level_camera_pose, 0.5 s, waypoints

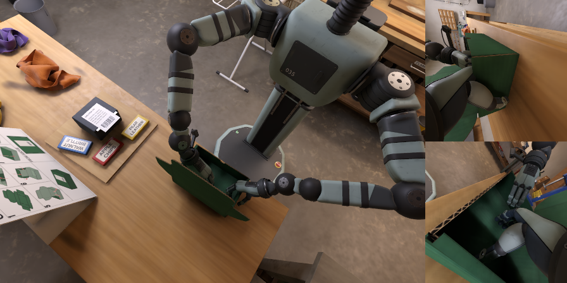R 44 791 246, -3 100 -7, 82 -1 -58, 81, tips 13 -12 103, 18 82 105, 3 81 105, -11 80 102. L 168 781 157, -34 80 -49, 82 0 -57, 26, tips 13 -20 104, 17 -59 105, 4 -59 105, -11 -59 102. Base. Camera 805, 10 89 44, 99 -11 0
R511698312497600493582499442081t500500500i500500500m500500500r500500500 L542695289466580451582500443026t500500500i500500500m500500500r500500500 B500500500

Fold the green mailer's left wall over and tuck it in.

R511698311498600492582498442067t500512502i500496501m500498501 L542695289465580451582500442027
